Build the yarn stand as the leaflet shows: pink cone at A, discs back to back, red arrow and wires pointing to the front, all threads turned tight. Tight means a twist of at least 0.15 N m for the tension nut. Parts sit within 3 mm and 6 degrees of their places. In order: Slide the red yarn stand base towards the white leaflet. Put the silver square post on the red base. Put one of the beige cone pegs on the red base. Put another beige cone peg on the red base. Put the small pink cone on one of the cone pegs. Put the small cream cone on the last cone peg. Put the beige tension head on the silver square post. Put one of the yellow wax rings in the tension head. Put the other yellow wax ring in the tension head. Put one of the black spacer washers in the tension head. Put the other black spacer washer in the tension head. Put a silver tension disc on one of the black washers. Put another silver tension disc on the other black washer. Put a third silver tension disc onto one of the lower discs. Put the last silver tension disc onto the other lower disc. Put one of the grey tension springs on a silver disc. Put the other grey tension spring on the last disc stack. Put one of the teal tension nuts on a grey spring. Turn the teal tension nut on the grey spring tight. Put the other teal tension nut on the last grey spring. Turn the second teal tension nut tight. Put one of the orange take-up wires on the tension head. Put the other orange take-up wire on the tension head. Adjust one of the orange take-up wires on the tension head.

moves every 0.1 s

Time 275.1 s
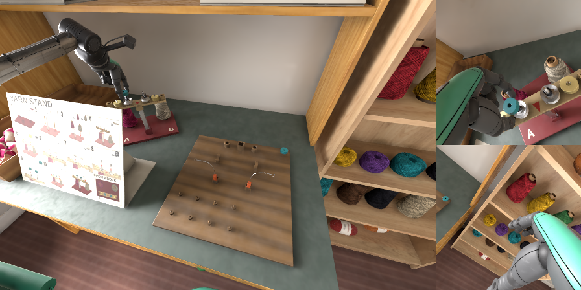C544 R606521281500600499522501598096t515488623i521606624m504606625r487607622l472604602e625530200 L415575393501600501532500405015t508472625i522429625m507455569r490458563l478459556e393534289 E512539

Lt510501499i490501499
Lt505492498i496509498
Lt502485497i500515497
Lt499485497i502515497
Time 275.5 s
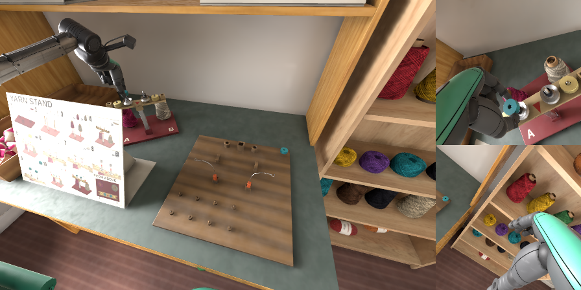C544 R606521281500600499522501598096t515488623i521606624m504606625r487607622l472604602e625530200 L415575393501600501532500405011t515470624i515433625m507455570r490458563l478459556e393534289 E512539

Lt498487497
Lt497487497i503514497
Lt498486497i504514496
Lt498485497i505515496
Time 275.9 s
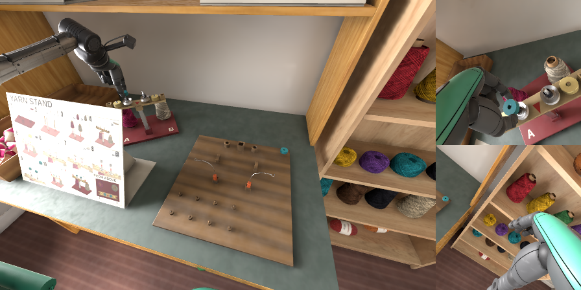C544 R606521281500600499522501598096t515488623i521606624m504606625r487607622l472604602e625530200 L415575393501600501532500405010t511470624i518433625m507455570r490458563l478459556e393534289 E512539

Lt498484497i505515496
Lt498483497i503516496
Lt500483497i502516496
Lt502483498i500516496
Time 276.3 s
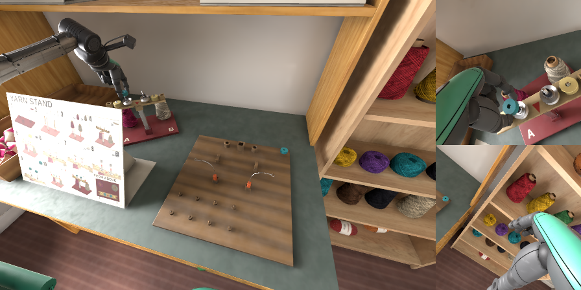C544 R606521281500600499522501598096t515488623i521606624m504606625r487607622l472604602e625530200 L415575393501600501532500405004t503465624i527437625m507455570r490458563l478459556e393534289 E512539

Lt497498500i503503500
Lt497501500i503500500
Lt497503500i504497500
Lt499504500i502496499
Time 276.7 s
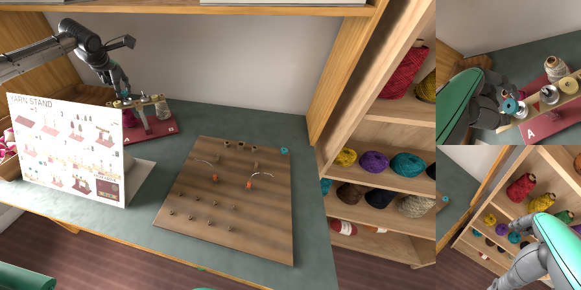C544 R606521281500600499522501598096t515488623i521606624m504606625r487607622l472604602e625530200 L415575393501600501532500405004t498466624i531437625m507455570r490458563l478459556e393534289 E512539

Lt504507500i496494500
Lt511508500i489492500
Lt515507500i485494500
Lt513503500i488498500
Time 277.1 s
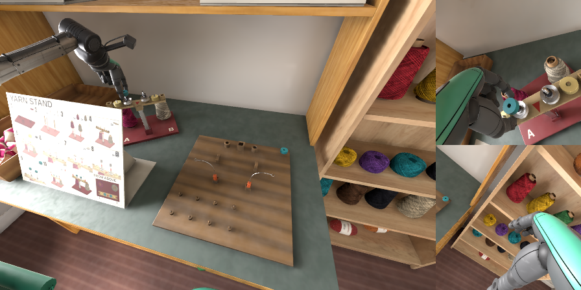C544 R606521281500600499522501598096t515488623i521606624m504606625r487607622l472604602e625530200 L415575393501600501532500405016t511473624i519429625m507455570r490458563l478459556e393534289 E512539

Lt508496499i494506499
Lt503488498i499513498
Lt501484497i501516497
Lt498486497i502514497
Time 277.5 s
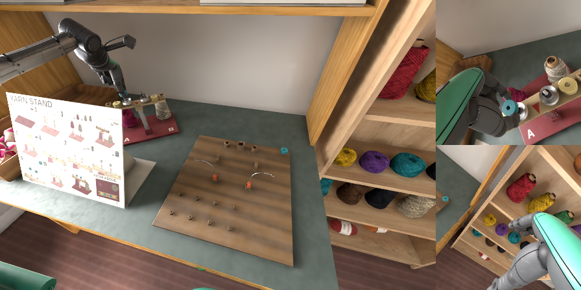C544 R606521281500600499522501598096t515488623i521606624m504606625r487607622l472604602e625530200 L415575393501600501532500405011t515470624i515433625m507455570r490458563l478459556e393534289 E512539

Lt497487497
Lt497486496i504514496
Lt497486497i504514496
Lt498485497i505515496
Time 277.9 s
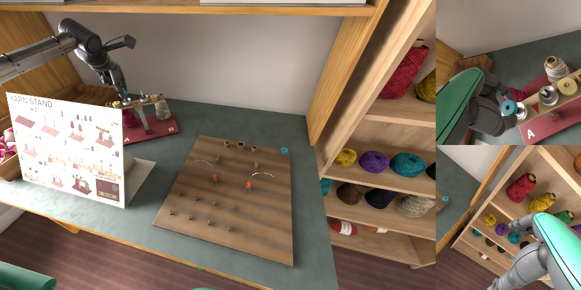C544 R606521281500600499522501598096t515488623i521606624m504606625r487607622l472604602e625530200 L415575393501600501532500405009t509469624i519434625m507455570r490458563l478459556e393534289 E512539

Lt498484497i504515496
Lt500483497i503515496
Lt501484497i501515496
Lt503485498
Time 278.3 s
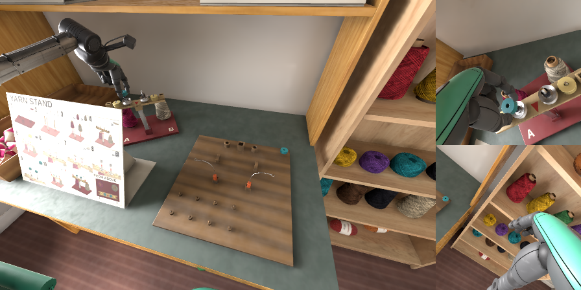C544 R606521281500600499522501598096t515488623i521606624m504606625r487607622l472604602e625530200 L415575393501600501532500405002t502464624i527439625m507455570r490458563l478459556e393534289 E512539

Lt497500500i503501500
Lt496503500i505497500
Lt497504500i504496500
Lt501506500i499494500
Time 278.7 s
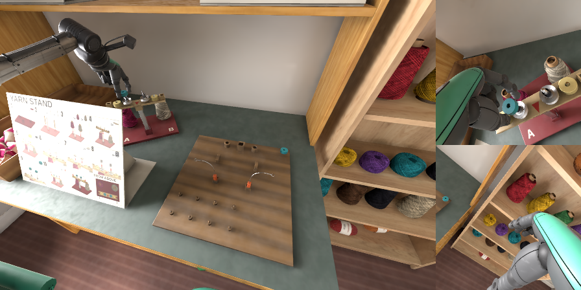C544 R606521281500600499522501598096t515488623i521606624m504606625r487607622l472604602e625530200 L415575393501600501532500405004t498465624i532437625m507455570r490458563l478459556e393534289 E512539

Lt509508500i492492500
Lt515508500i486493500
Lt514506500i486495500
Lt509499500i491502500
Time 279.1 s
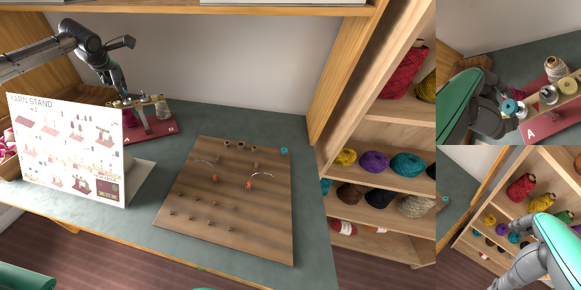C544 R606521281500600499522501598096t515488623i521606624m504606625r487607622l472604602e625530200 L415575393501600501532500405017t513474624i517428625m507455570r490458563l478459556e393534289 E512539

Lt504491499i497510499
Lt502485497i501516497
Lt498486497i502515497
hold
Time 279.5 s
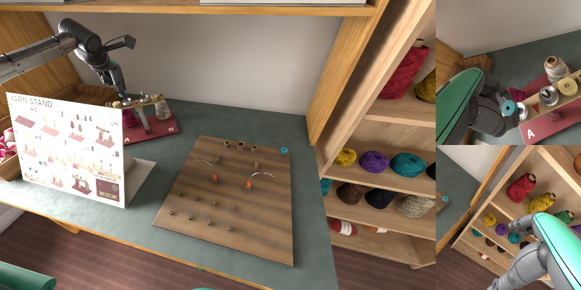C544 R606521281500600499522501598096t515488623i521606624m504606625r487607622l472604602e625530200 L415575393501600501532500405010t514470624i516433625m507455570r490458563l478459556e393534289 E512539

Lt497487497i503514496
Lt498486497i504514496
Lt498485497i505514496
Lt498484497i504514496
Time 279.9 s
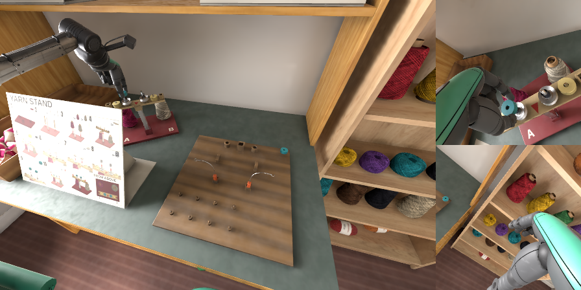C544 R606521281500600499522501598096t515488623i521606624m504606625r487607622l472604602e625530200 L415575393501600501532500405008t508468624i521435625m507455570r490458563l478459556e393534289 E512539

Lt499484497i503515496
Lt501484497i502515496
Lt502484498i500515496
Lt497499500i503502500
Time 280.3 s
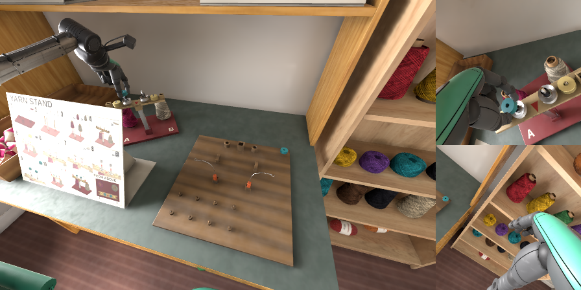C544 R606521281500600499522501598096t515488623i521606624m504606625r487607622l472604602e625530200 L415575393501600501532500405000t501463624i528440625m507455570r490458563l478459556e393534289 E512539

Lt496502500i504498500
Lt496504500i504497500
Lt499505500i501495500
Lt506508500i495493500
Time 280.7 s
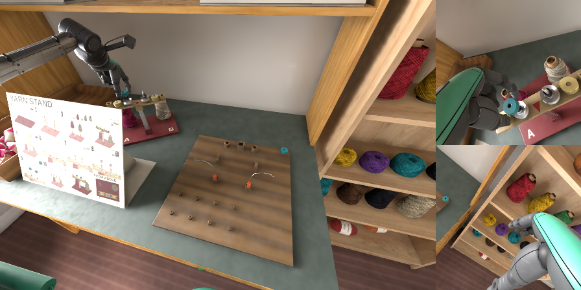C544 R606521281500600499522501598096t515488623i521606624m504606625r487607622l472604602e625530200 L415575393501600501532500405007t498467624i531435625m507455570r490458563l478459556e393534289 E512539

Lt513508500i488492500
Lt516507500i486494500
Lt511502500i489499500
Lt506494499i495507499
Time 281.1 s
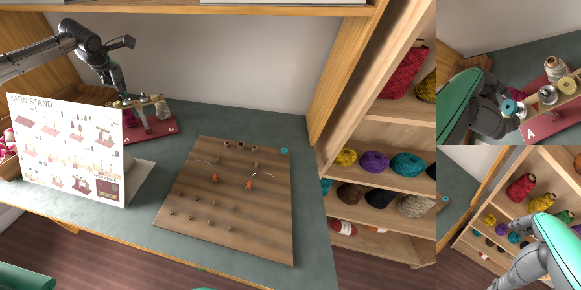C544 R606521281500600499522501598096t515488623i521606624m504606625r487607622l472604602e625530200 L415575393501600501532500405017t514474624i517429625m507455570r490458563l478459556e393534289 E512539

Lt503486498i500514498
Lt502485497i502516497
Lt498487497
Li503514496
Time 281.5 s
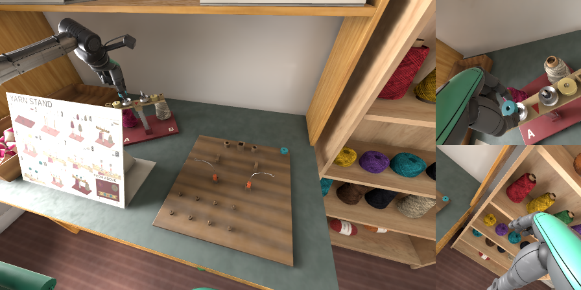C544 R606521281500600499522501598096t515488623i521606624m504606625r487607622l472604602e625530200 L415575393501600501532500405010t515470624i516434625m507455570r490458563l478459556e393534289 E512539

Lt496487497
Lt497486497i504514496
Lt497484497i504514496
Lt498484497i504514496
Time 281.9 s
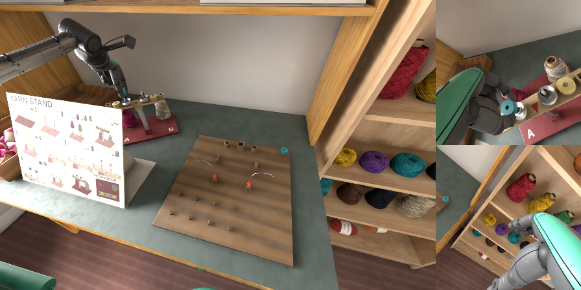C544 R606521281500600499522501598096t515488623i521606624m504606625r487607622l472604602e625530200 L415575393501600501532500405007t507467624i522436625m507455570r490458563l478459556e393534289 E512539

Lt500484497i503515496
L500500500t502484498
Li499514496
Lt496501500i503499500
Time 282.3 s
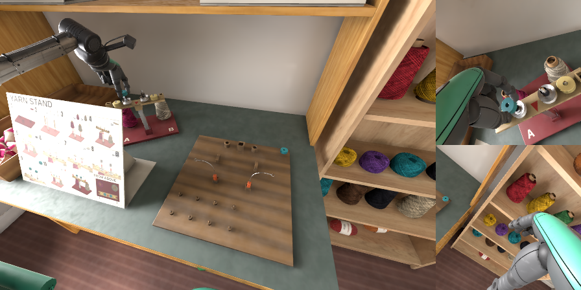C544 R606521281500600499522501598096t515488623i521606624m504606625r487607622l472604602e625530200 L415575393501600501532500405000t501462624i528440625m507455570r490458563l478459556e393534289 E512539

Lt496504500i505497500
Lt497506500i503495500
Lt503508500i498493500
Lt510509500i490492500
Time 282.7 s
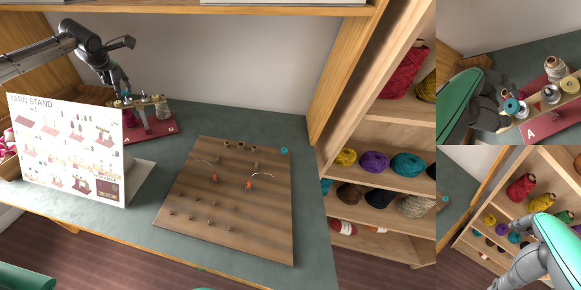C544 R606521281500600499522501598096t515488623i521606624m504606625r487607622l472604602e625530200 L415575393501600501532500405009t500469624i530434625m507455570r490458563l478459556e393534289 E512539

Lt515508500i486493500
Lt513504500i487497500
Lt508497499i493504499
Lt504489498i498512498
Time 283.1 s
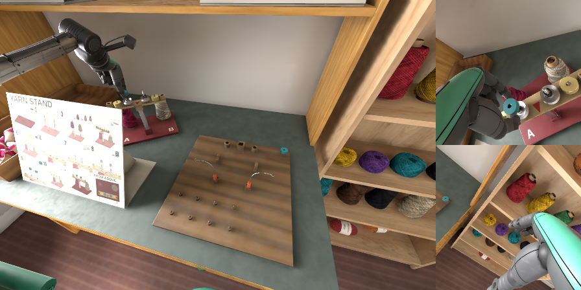C544 R606521281500600499522501598096t515488623i521606624m504606625r487607622l472604602e625530200 L415575393501600501532500405014t515472624i516431625m507455570r490458563l478459556e393534289 E512539

Lt502484497i501516497
Lt498486497i502514497
hold
Lt497487497i504514497
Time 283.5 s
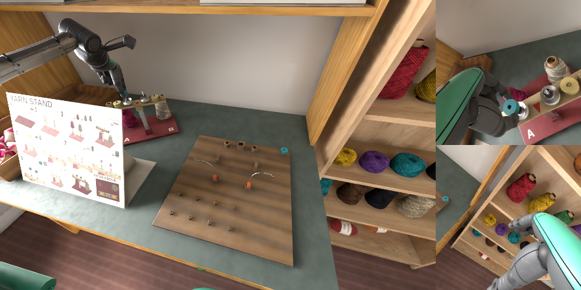C544 R606521281500600499522501598096t515488623i521606624m504606625r487607622l472604602e625530200 L415575393501600501532500405011t513470624i516433625m507455570r490458563l478459556e393534289 E512539

Lt497486497
Lt497485497i505515496
Lt498483497i504515496
Lt499483497i503516496
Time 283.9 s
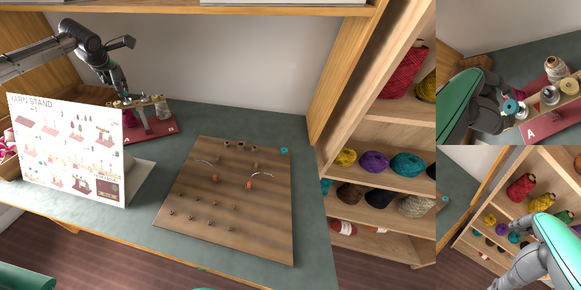C544 R606521281500600499522501598096t515488623i521606624m504606625r487607622l472604602e625530200 L415575393501600501532500405007t506467624i524435625m507455570r490458563l478459556e393534289 E512539

Lt501483498i501516496
Lt503484498i499515496
Lt497499500i503502500
Lt497502500i505499500
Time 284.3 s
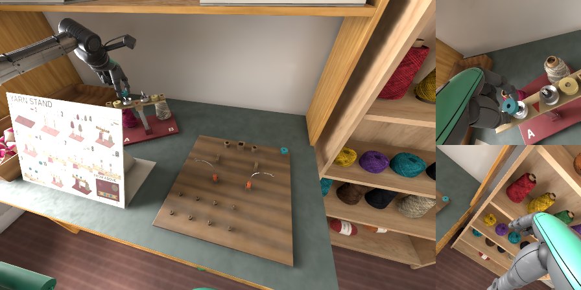C544 R606521281500600499522501598096t515488623i521606624m504606625r487607622l472604602e625530200 L415575393501600501532500405002t500464624i529438626m507455570r490458563l478459556e393534289 E512539

Lt497504500i505498500
Lt500505500i500495499
Lt507508500i493492500
Lt514508500i487492500
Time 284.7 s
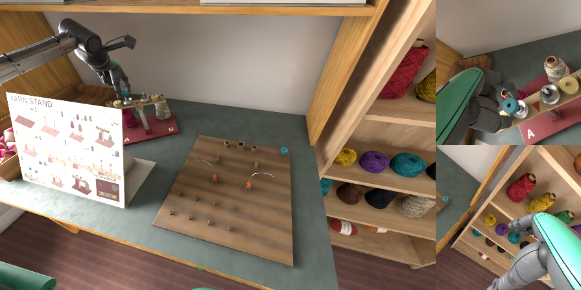C544 R606521281500600499522501598096t515488623i521606624m504606625r487607622l472604602e625530200 L415575393501600501532500405012t502470625i527432625m507455570r490458563l478459556e393534289 E512539

Lt515506500i485495500
Lt510500499i490501499
Lt505492499i496509499
Lt502486497i500515497
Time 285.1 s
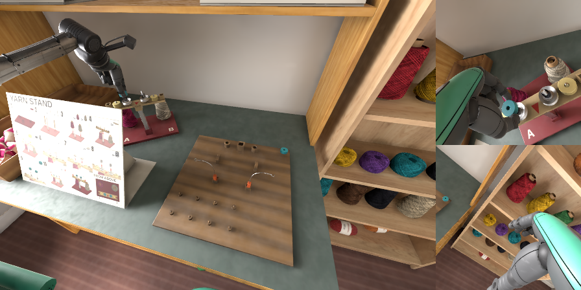C544 R606521281500600499522501598096t515488623i521606624m504606625r487607622l472604602e625530200 L415575393501600501532500405012t515471624i515432625m507455570r490458563l478459556e393534289 E512539

Lt499486497i502515497
Lt498487497
Lt498487497i504513497
Lt498486497i504513497
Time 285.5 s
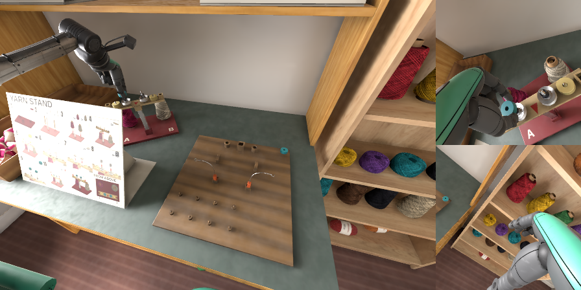C544 R606521281500600499522501598096t515488623i521606624m504606625r487607622l472604602e625530200 L415575393501600501532500405009t513469624i516434625m507455570r490458563l478459556e393534289 E512539

Lt497486497i504513497
Lt498485497i504513496
Lt498485497i503514496
Lt500485497i502514496
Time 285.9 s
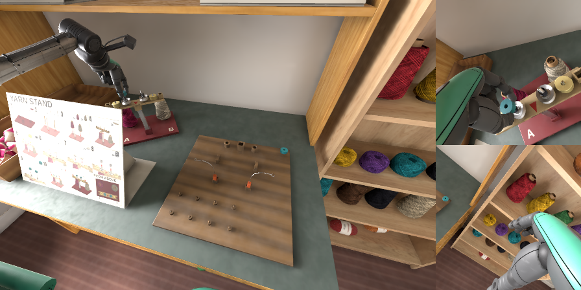C544 R606521281500600499522501598096t515488623i521606624m504606625r487607622l472604602e625530200 L415575393501600501532500405002t505464624i524439625m507455570r490458563l478459556e393534289 E512539

Lt501486498
Lt496500501i504500501
Lt495503501i505497501
Lt495505501i506495501
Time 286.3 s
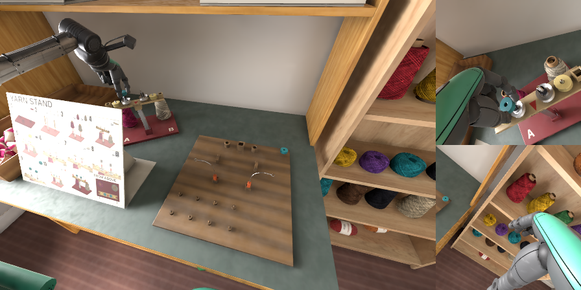C544 R606521281500600499522501598096t515488623i521606624m504606625r487607622l472604602e625530200 L415575393501600501532500405002t500464625i529439625m507455570r490458563l478459556e393534289 E512539

Lt498505500i503494500
Lt504507500i496493500
Lt511508500i489492500
Lt515508500i485493500
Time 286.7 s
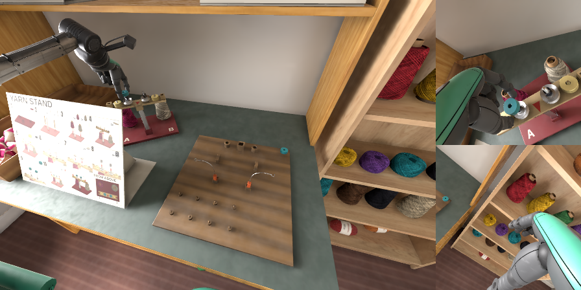C544 R606521281500600499522501598096t515488623i521606624m504606625r487607622l472604602e625530200 L415575393501600501532500405013t506471625i524430625m507455570r490458563l478459556e393534289 E512539

Lt512503500i488498500
Lt507496499i494505499
Lt503488498i499513498
Lt502484497i501516497
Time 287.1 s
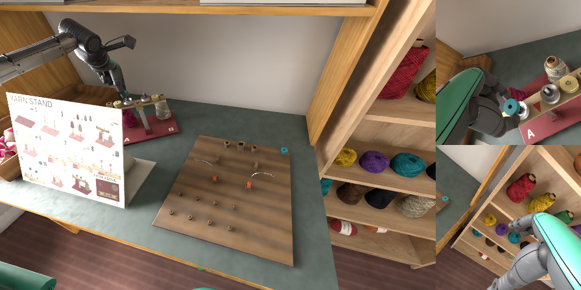C544 R606521281500600499522501598096t515488623i521606624m504606625r487607622l472604602e625530200 L415575393501600501532500405013t515471624i515432625m507455570r490458563l478459556e393534289 E512539

Lt498486497i502515497
Lt498486496i503514496
Lt497486496i504515496
Lt498485496i505515496
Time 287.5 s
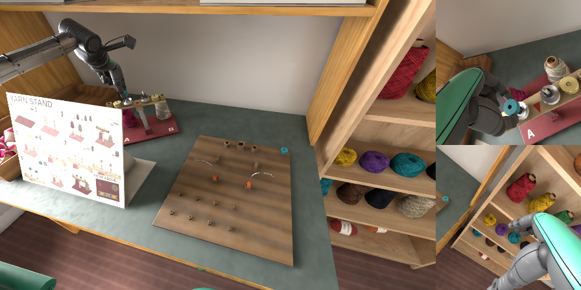C544 R606521281500600499522501598096t515488623i521606624m504606625r487607622l472604602e625530200 L415575393501600501532500405011t512470625i516433625m507455570r490458563l478459556e393534289 E512539

Lt498484496i505515496
Lt498483497i504516496
Lt499483497i502516495
Lt501483498i501516496
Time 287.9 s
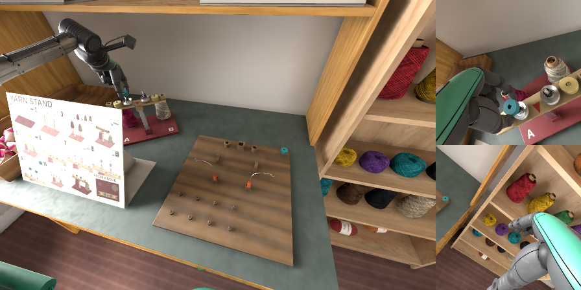C544 R606521281500600499522501598096t515488623i521606624m504606625r487607622l472604602e625530200 L415575393501600501532500405006t504467624i525436625m507455570r490458563l478459556e393534289 E512539

hold
Lt498499500i504502500
Lt496503500i504498500
Lt497504500
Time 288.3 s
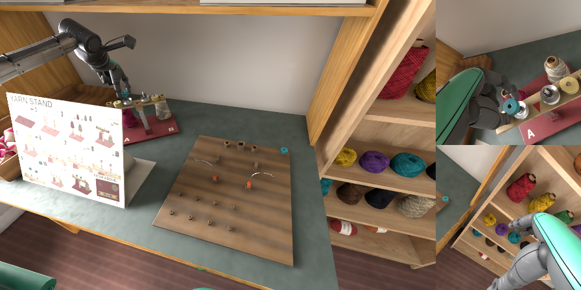C544 R606521281500600499522501598096t515488623i521606624m504606625r487607622l472604602e625530200 L415575393501600501532500405003t500464624i530438626m507455570r490458563l478459556e393534289 E512539

Lt502506500i499495499
Lt509508500i492493500
Lt514508500i486492500
Lt514506500i486495500
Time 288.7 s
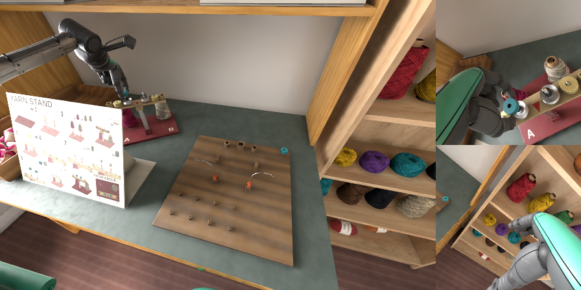C544 R606521281500600499522501598096t515488623i521606624m504606625r487607622l472604602e625530200 L415575393501600501532500405016t509473624i521429625m507455570r490458563l478459556e393534289 E512539

Lt509499499i491502499
Lt505490498i497510498
Lt502485497i501516497
L500500500t498486497i502515497
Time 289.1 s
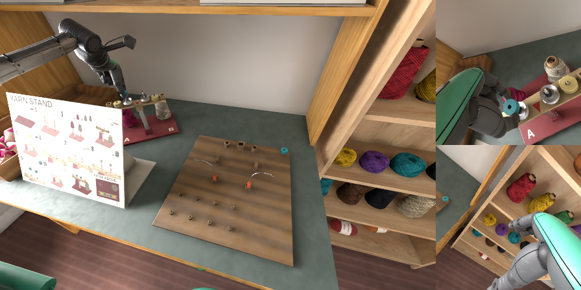C544 R606521281500600499522501598096t515488623i521606624m504606625r487607622l472604602e625530200 L415575393501600501532500405012t515470624i515432625m507455570r490458563l478459556e393534289 E512539

Lt498487497i503514497
Lt497486497
Lt498486497i504514496
Lt497485497i504515496
